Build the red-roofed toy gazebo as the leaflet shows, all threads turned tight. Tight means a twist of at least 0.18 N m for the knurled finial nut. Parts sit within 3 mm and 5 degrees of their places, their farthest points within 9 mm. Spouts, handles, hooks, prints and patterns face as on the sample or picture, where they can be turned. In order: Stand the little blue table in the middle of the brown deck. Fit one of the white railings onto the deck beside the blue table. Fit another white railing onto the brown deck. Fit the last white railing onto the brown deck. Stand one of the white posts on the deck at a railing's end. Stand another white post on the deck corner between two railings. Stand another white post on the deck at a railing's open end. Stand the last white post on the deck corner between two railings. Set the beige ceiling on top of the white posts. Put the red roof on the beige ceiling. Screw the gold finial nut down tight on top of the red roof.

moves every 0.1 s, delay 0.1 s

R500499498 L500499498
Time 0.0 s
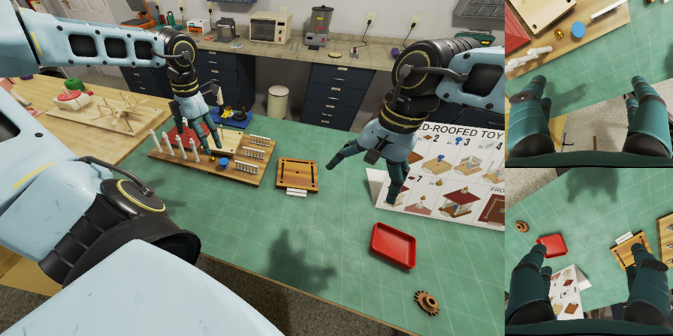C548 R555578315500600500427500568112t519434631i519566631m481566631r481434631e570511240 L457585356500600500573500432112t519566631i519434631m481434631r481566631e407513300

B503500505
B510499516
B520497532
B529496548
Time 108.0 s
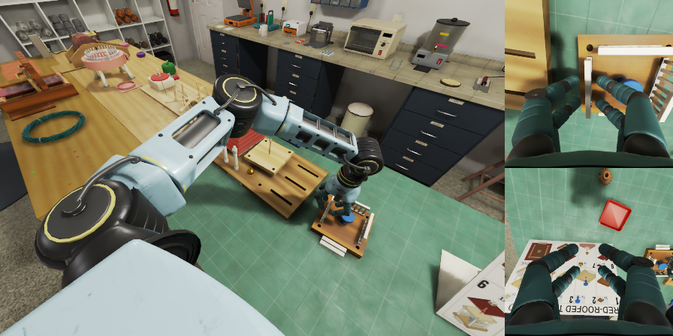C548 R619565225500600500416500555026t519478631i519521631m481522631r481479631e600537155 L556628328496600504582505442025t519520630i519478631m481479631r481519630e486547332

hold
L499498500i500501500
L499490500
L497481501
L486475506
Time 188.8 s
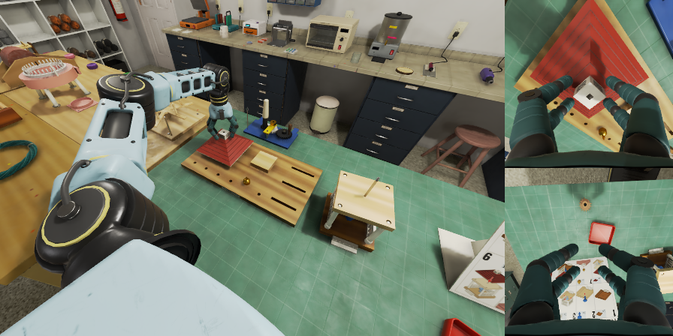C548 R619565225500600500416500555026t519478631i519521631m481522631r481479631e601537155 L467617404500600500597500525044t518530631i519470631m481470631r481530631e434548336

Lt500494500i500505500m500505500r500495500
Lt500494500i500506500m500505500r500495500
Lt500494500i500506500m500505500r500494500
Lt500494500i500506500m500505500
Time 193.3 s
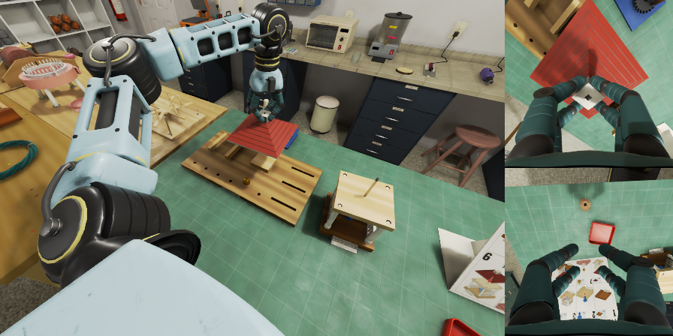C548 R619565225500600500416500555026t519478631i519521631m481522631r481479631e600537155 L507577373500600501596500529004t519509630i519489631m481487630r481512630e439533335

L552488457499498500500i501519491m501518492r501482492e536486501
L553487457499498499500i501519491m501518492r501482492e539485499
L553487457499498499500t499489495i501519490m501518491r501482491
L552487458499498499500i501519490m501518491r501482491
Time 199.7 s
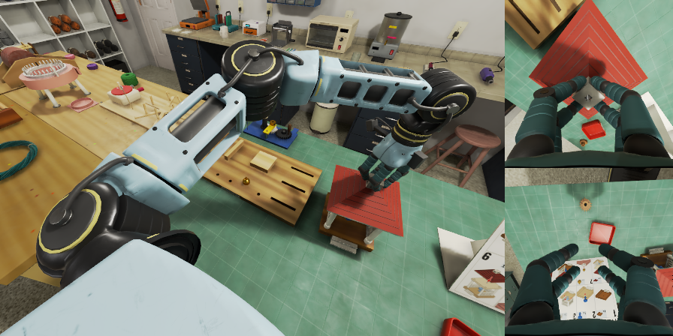C548 R619565225500600500416500555026t519478631i519521631m481522631r481479631e600537155 L572592324501600500593499537004t518510631i519489631m481487630r481512631e495532324

Lt500495498i501508496m501509496r501491496
Lt500501500i500499500m500499500r500501500
Lt500502500i500498500m500497500r500502500
Lt500504500i500496500m500496500r500504500
Lt500514500i500488500m500488500r500512500
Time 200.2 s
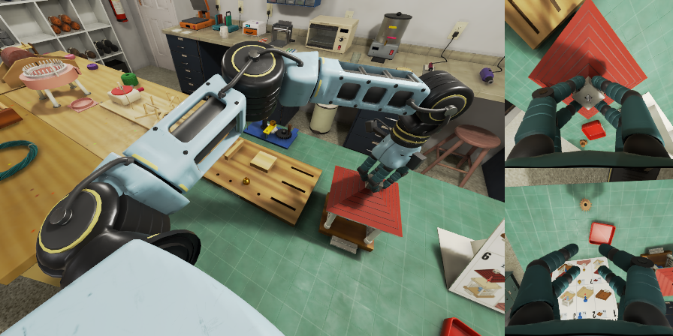C548 R619565225500600500416500555026t519478631i519521631m481522631r481479631e600537156 L572592324501600500593499537008t519511631i519487631m481484630r481514631e495532325

Lt500522499i500480499m500480500r500520499
Lt500517500i500484500m500485500r500515500
Lt500508500i500491500m500494500r500507500
hold
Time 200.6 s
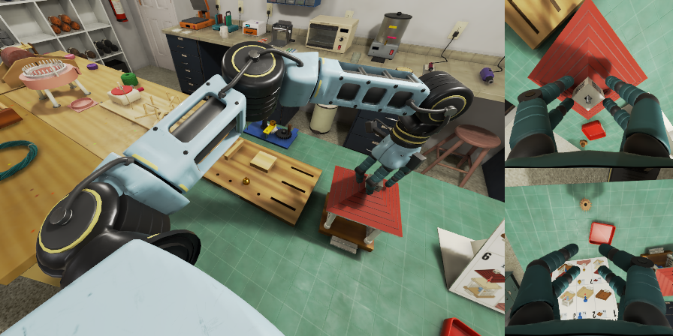C548 R619565225500600500416500555026t519478631i519521631m481522631r481479631e600537156 L572593324501600500593499537044t519531631i519471631m481468631r481531631e495532325

Lt500499500
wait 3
L498498499
L498490499
L498479500t500495500i500504500m500504500r500496500
L495469502500498500500t500497500i500505500m500505500r500495500
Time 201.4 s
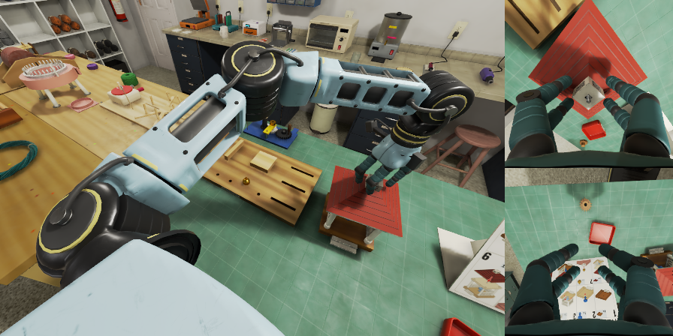C548 R619565225500600500416500555026t519478631i519521631m481522631r481479631e600537156 L572592324501600500593499537045t519531631i519469631m481469631r481530631e495532324

L489466504500495500500t500496500i500504500m500504500r500496500
L478477509500488500500t500496499i500506499m500506499r500494499e482485506
L467492514500482500500t500491498i500513497m500513497r500487497
L460505518499478500500t500500501i500500501m500500501r500500501
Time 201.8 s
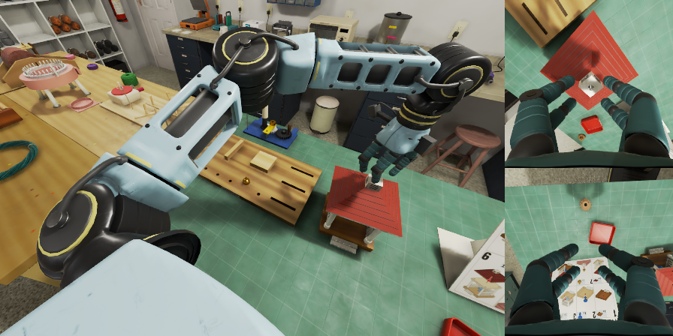C548 R619565225500600500416500555026t519478631i519521631m481522631r481479631e600537156 L569582325501600501591499542036t519526631i519474631m481474631r481526631e492527325

L458511519499477500500t500502501i500497501m500497501r500503501
L457512519499477501500
L458513519500477501500t500502500
L458513518500477501500r500502500
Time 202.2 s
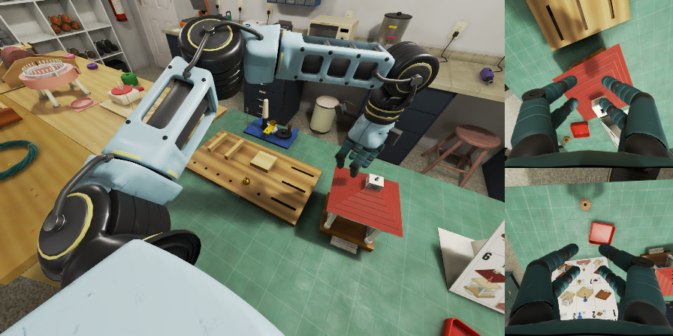C548 R619565225500600500416500555026t519478631i519521631m481522631r481479631e600537155 L556584331501600500577499564033t519525631i519476631m481475631r481524631e479526331

L458513518500476500500
L458513518499476500500
L457513519499476501500
L458513519499477501500
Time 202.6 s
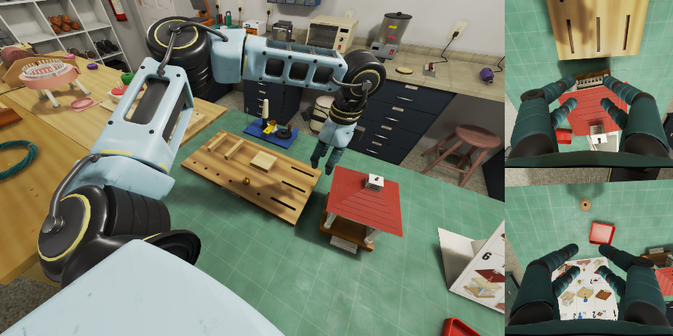C548 R619565225500600500416500555026t519478631i519521631m481522631r481479631e600537156 L542589337501600501555499583035t519526631i519474631m481474631r481526631e465527335

L458513519500477501500e464504502
L458513518500477501500
L458513518500477501500
L458513518500476501500
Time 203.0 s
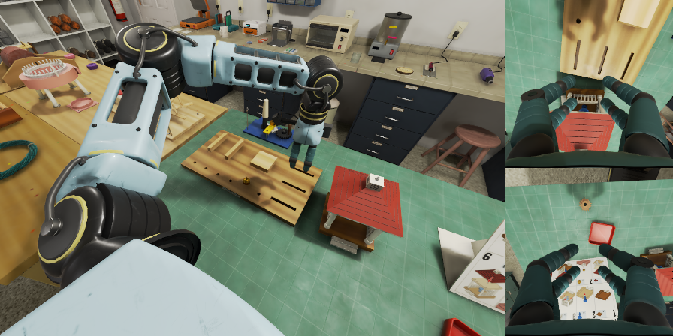C548 R619565225500600500416500555026t519478631i519521631m481522631r481479631e600537155 L528594344501600500530500595035t519526631i519474631m481474631r481526631e452529336

L458513518500476500500
L458514518500476500500
L459514518500477500500
L459515518500477501500
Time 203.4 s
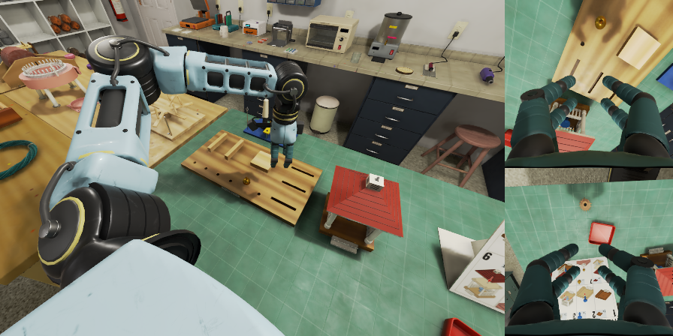C548 R619565225500600500416500555026t519478631i519521631m481522631r481479631e600537156 L514598350501600500502500600035t519526631i519474631m481474631r481526631e439533335

L459518518500477501500
L462529516500479501500
L467540514500482501500e481523495
L477545509500487501500e490520498
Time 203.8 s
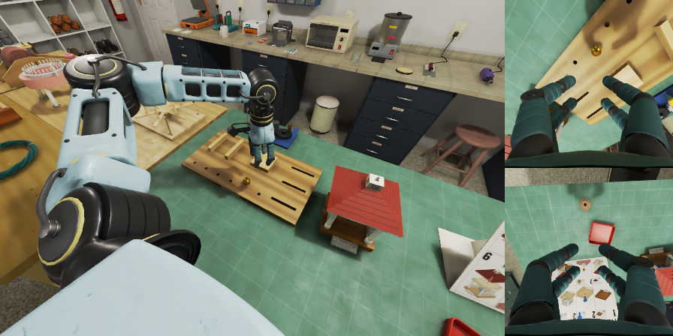C548 R620565225500600500416500555026t519478631i519521631m481522631r481479631e600537156 L500605357501600500475500597035t519526631i519474631m481474631r481526631e428539332

L486543505500492500500e496517500
L494535502
L498526500
L499515499501500500500
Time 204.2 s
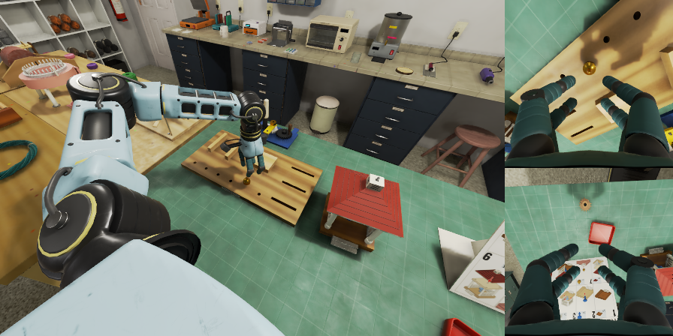C548 R620565225500600500416500555026t519478631i519521631m481522631r481479631e601537155 L494620359500600499464501593035t519526631i519474631m481474631r481526631e425546332

hold
hold
hold
hold
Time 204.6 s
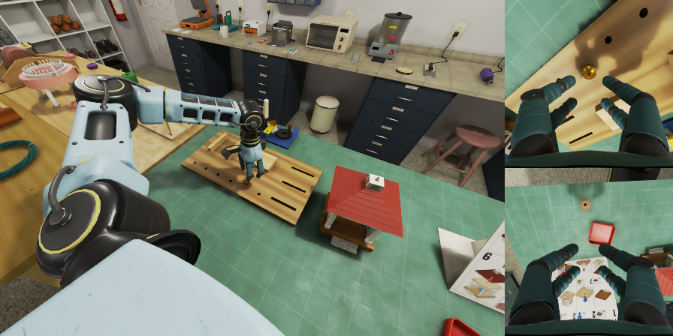C548 R620565225500600500416500555026t519478631i519521631m481522631r481479631e600537156 L494624359500600500463500593035t519526631i519474631m481474631r481526631e426546332

hold
L501499500
L501499499
hold
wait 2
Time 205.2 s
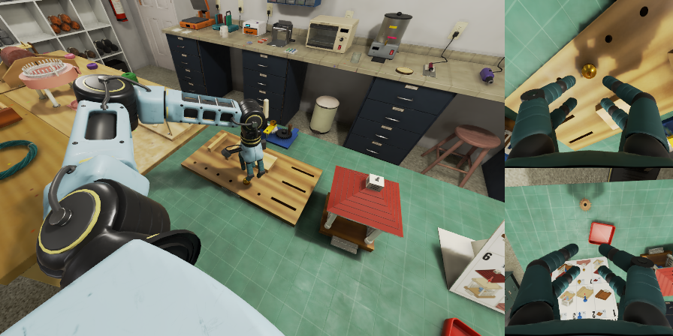C548 R620565225500600500416500555026t519478631i519521631m481522631r481479631e600537156 L494624359500600500464500593035t519526631i519474631m481474631r481526631e426546332

L500509499
L501518500
L501524500
L500525500
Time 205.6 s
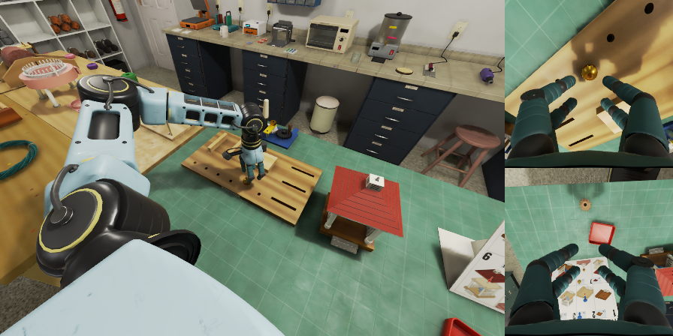C548 R620565225500600500416500555026t519478631i519521631m481522631r481479631e601537156 L495627359500600500464500593035t519526631i519474631m481474631r481526631e427547333

L499521499
L499516498
L499510499
L499504499
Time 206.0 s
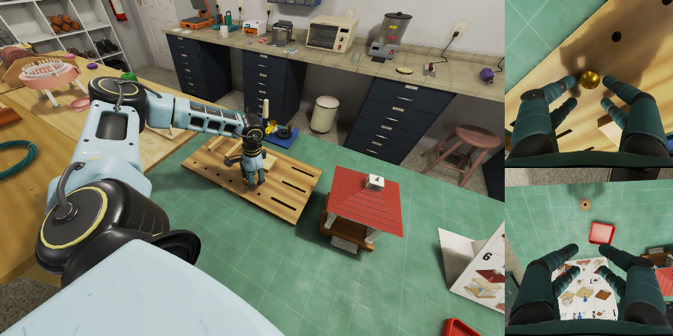C548 R619565225500600500416500555026t519478631i519521631m481522631r481479631e600537155 L495635359500600500464500593035t519526631i519474631m481474631r481526631e429548334

hold
Lt500495500i500505500m500505500r500495500
hold
Lt500495500i500505500r500495500
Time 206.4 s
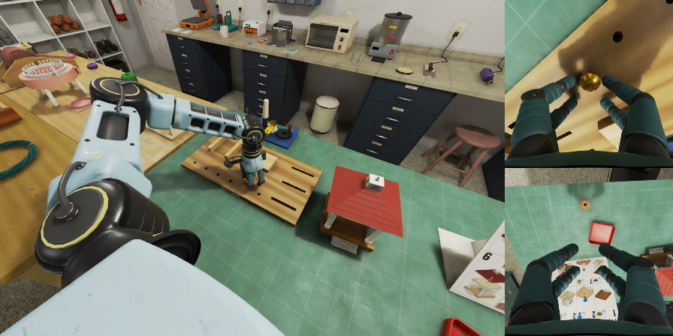C548 R620565225500600500416500555026t519478631i519521631m481522631r481479631e600537156 L495635359500600500464500593032t519524631i519476631m481476631r481524631e430549334

Lt500495500i500505500m500505500r500495500
Lt500495500i500505500m500505500r500495500
Lt500495500i500505500r500495500
Lt500501500i500500499m500505500r500495500
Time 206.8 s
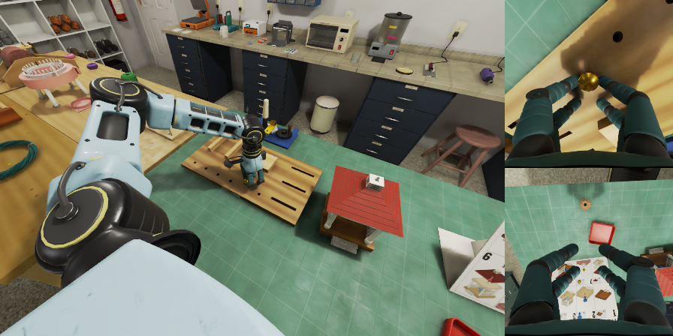C548 R620565225500600500416500555026t519478631i519521631m481522631r481479631e600537156 L495635359500600500464500593023t519519631i519480631m481482631r481518631e429549334

Li500500499m500505500r500495500
Lr500495500
Lm500505500r500495500
Lm500505500r500495500
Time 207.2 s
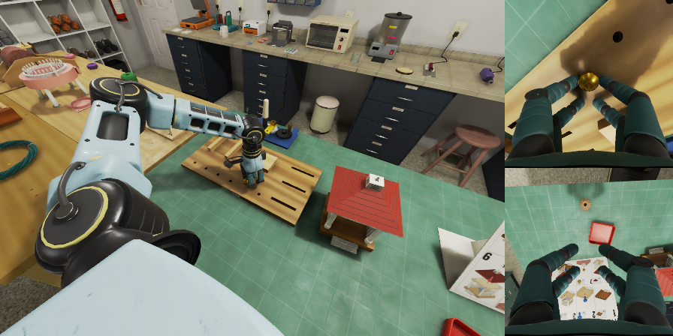C548 R620565225500600500416500555026t519478631i519521631m481522631r481479631e600537156 L495635359500600500464500593025t519520631i519480631m481487631r481513631e429549334

Lr500495500
Lm500505500r500495500
Lm500505500r500495500
Lr500496500
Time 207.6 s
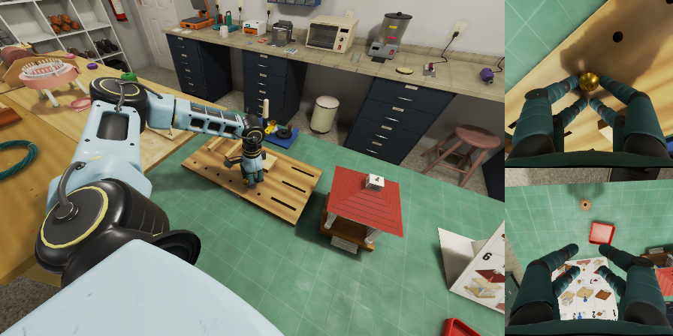C548 R620565225500600500416500555026t519478631i519521631m481522631r481479631e600537156 L495635359500600500464500593025t519521631i519480631m481492631r481508631e429549334

Lt500496499i500504499m500504498r500496498
Lt500491497i500512496m500511494r500489494
Lt500486495i500519493m500517490r500482490
Li500520492m500518490r500482490
hold
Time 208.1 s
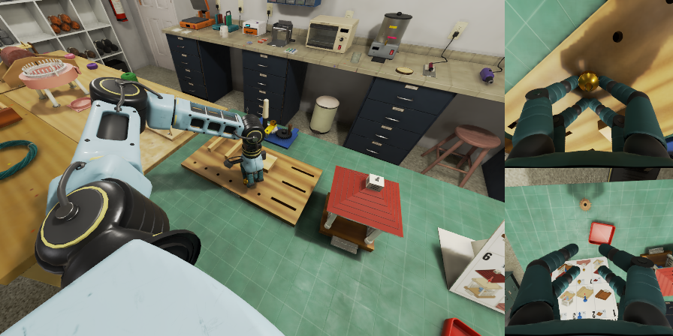C548 R620565225500600500416500555026t519478631i519521631m481522631r481479631e600537156 L495635359500600500464500593020t519518630i519481630m481494630r481505630e429549334

hold
L499489500
L499477499
L501461499
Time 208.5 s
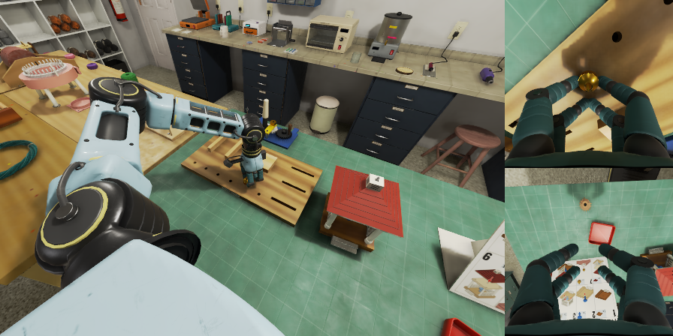C548 R619565225500600500416500555026t519478631i519521631m481522631r481479631e600537155 L495634359500600500464500593020t519518630i519482630m481494630r481505630e429549334

L505450497
L513444494500499500500
L523444489500498500500
L535450484499496501500
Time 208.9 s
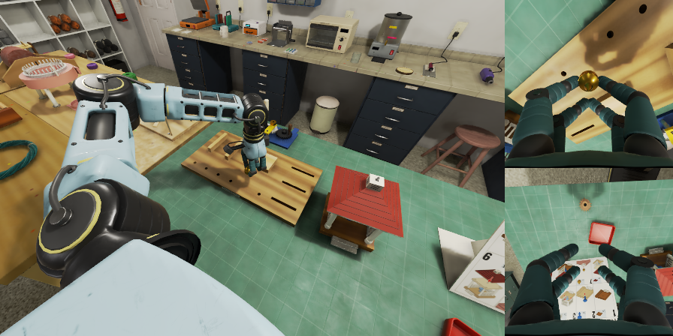C548 R620565225500600500416500555026t519478631i519521631m481522631r481479631e601537156 L498617358501600500463500593020t519518630i519482630m481494630r481505630e427546333

L545459480499496501500
L552467478500495500500
L555473476500495500500
L556476475500495500500
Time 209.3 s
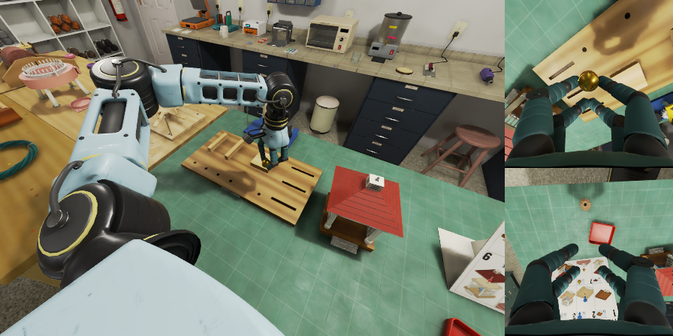C548 R620565225500600500416500555026t519478631i519521631m481522631r481479631e600537156 L513603352500600500458500591020t519518630i519482630m481494630r481505630e436540336

L556477475500495499500
L556477475500495499500e554482499
L556477475500495499500e555485496
L556477475500495499500e556486492
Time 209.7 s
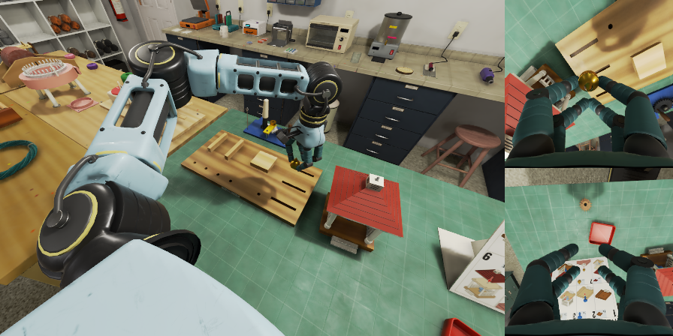C548 R619565225500600500416500555026t519478631i519521631m481522631r481479631e600537155 L533595344499600500453499588020t519518630i519482630m481494630r481505630e454535338

L556477475500495499500e556489488
L556478475500494499500
L556477476500494499500
L555478476500495499500
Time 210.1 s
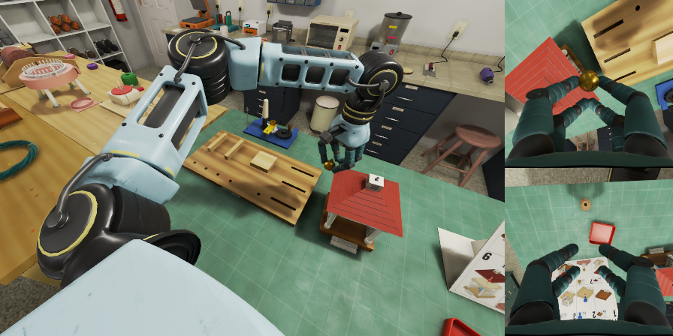C548 R619565225500600500416500555026t519478631i519521631m481522631r481479631e600537155 L552588336499600500447500585020t519518630i519482630m481494630r481505630e473530334

L552479477500495499500
L546482480500496499500
L538486483500496499500
L526496489
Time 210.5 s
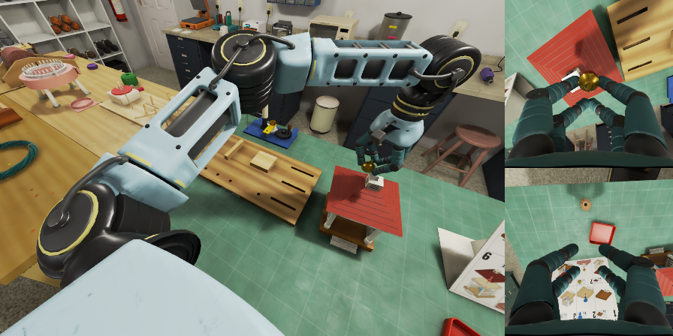C548 R619565225500600500416500555026t519478631i519521631m481522631r481479631e600537156 L570581328499600499442500582020t519518630i519482630m481494630r481505630e492529325

L514505494
L505508498
hold
L498501500501500499500
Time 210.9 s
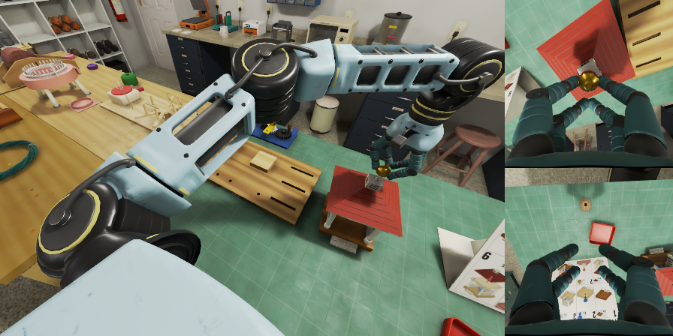C548 R619565225500600500416500555026t519478631i519521631m481522631r481479631e600537156 L576582326499600499441500581020t519518630i519482630m481494630r481505630e499530320

L498499500
hold
hold
hold
hold
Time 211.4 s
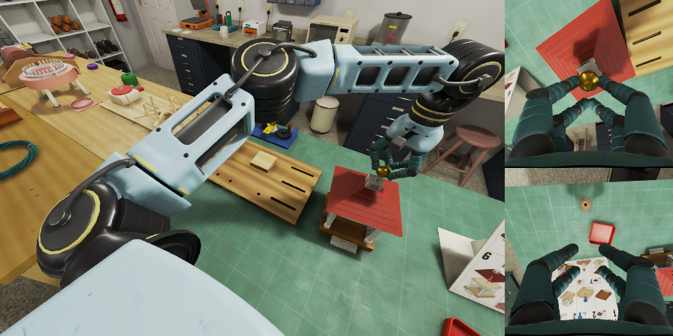C548 R619565225500600500416500555026t519478631i519521631m481522631r481479631e600537156 L576582326500600500441500581020t519518630i519482630m481494630r481505630e499530320

L497500501
hold
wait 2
L498505500499500501500
L498509500498500501500
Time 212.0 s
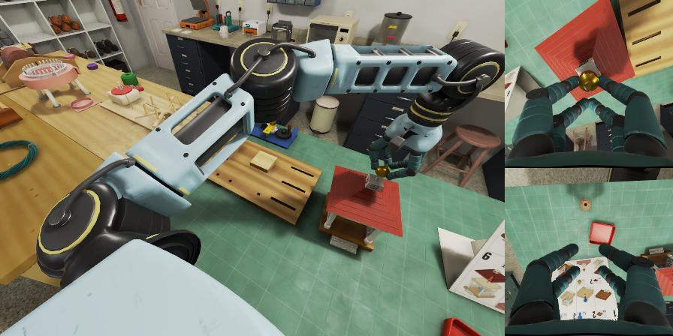C548 R619565225500600500416500555026t519478631i519521631m481522631r481479631e600537156 L576582326500600500441500581020t519518630i519482630m481494630r481505630e499530321

L498511500498500501500
L498509500
L498506500
hold
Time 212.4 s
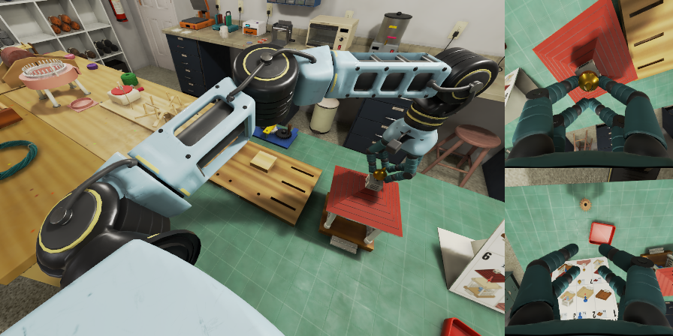C548 R619565225500600500416500555026t519478631i519521631m481522631r481479631e600537156 L576585326499600498441501581020t519518630i519482630m481494630r481505630e500532321

hold
hold
L499499498501512499500
L500499496501525499500
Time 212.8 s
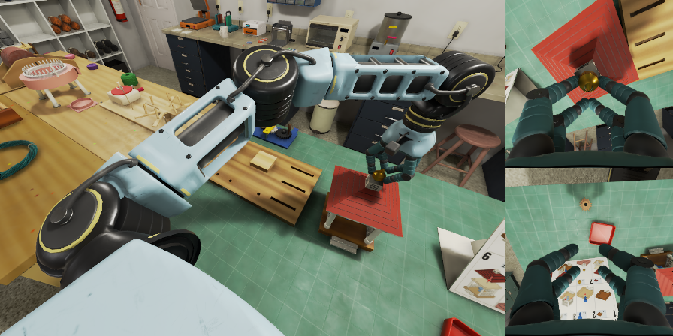C548 R619565225500600500416500555026t519478631i519521631m481522631r481479631e600537156 L576586326499600498441501581020t519517630i519482630m481494630r481505630e500532321

L500499493501542499500
L500500491501554499500
L499500490500562499500
L498499489500565499500
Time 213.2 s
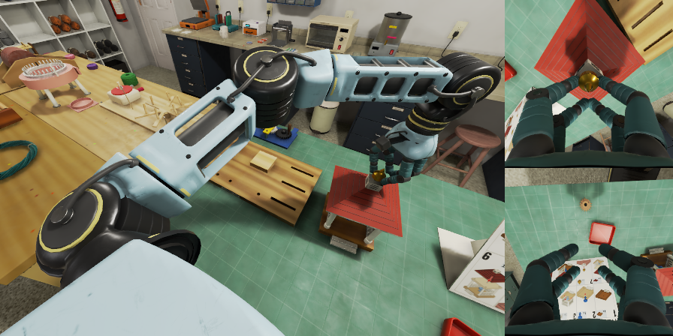C548 R619565225500600500416500555026t519478631i519521631m481522631r481479631e600537156 L577586324500600500478500598020t519517630i519482630m481494630r481505630e500533321

L496499490500566500500
L494500490500566500500
L492500491500565500500
L491499492500565500500
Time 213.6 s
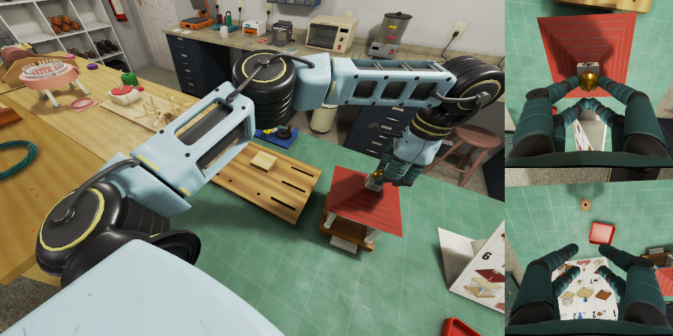C548 R619565225500600500416500555026t519478631i519521631m481522631r481479631e600537156 L576586321500600500553500585020t519518630i519482630m481494630r481505630e499534322

L489499494500565500500
L488499496500566500500
L488499498500566500500e491501507
L488500500499566500500e492500506
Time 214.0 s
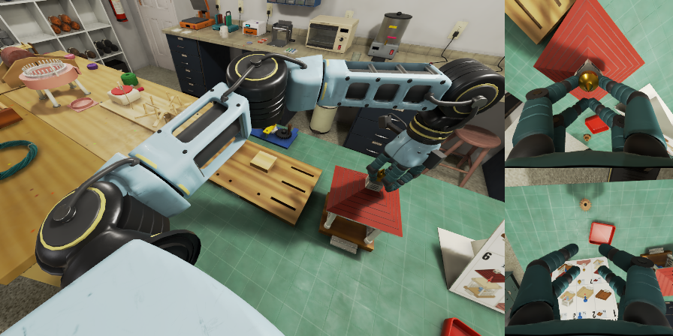C548 R619565225500600500416500555026t519478631i519521631m481522631r481479631e600537156 L573586319500600500597500523020t519518630i519482630m481494630r481505630e497535324

L488499502499565500500e491503507
L489499503500565500500e492503506
L490500505500565500500
L491500507500566500500
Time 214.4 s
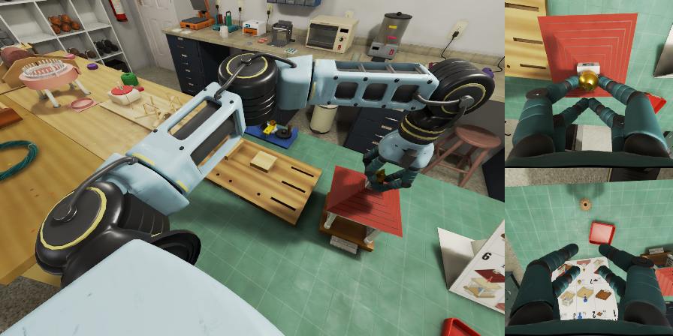C548 R619565225500600500416500555026t519478631i519521631m481522631r481479631e600537156 L570586319500600500586500448020t519518630i519482630m481494630r481505630e493536327

L492499508500566500500
L494499509500566500500
L496499510500566500500
L498499510500566500500t500490497i500520492
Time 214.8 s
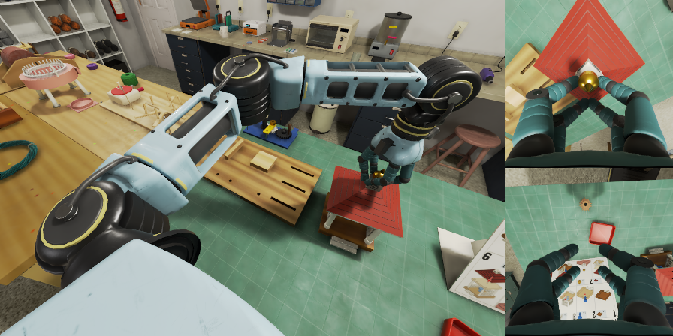C548 R619565225500600500416500555026t519478631i519521631m481522631r481479631e600537155 L568586322500600500524500403020t519517630i519482630m481494630r481505630e491537328

L500500510500566500500
L502499509500565500500
L504499508500565500500
L505499507500564500500
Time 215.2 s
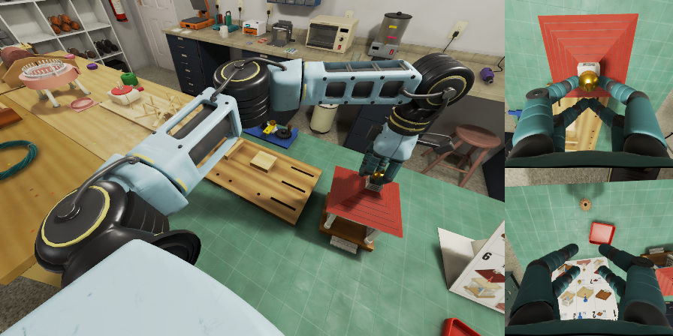C548 R619565225500600500416500555026t519478631i519521631m481522631r481479631e600537155 L568586325500600500449500414020t519518631i519482630m481494630r481505630e492539328

L505500505500556500500
L504500503500545499500t500492497i500515494m500513493r500487493
L501499502500528499500t500497499i500505498m500504498r500495498
L499499501500514499500t500501500i500499500m500499500r500501500
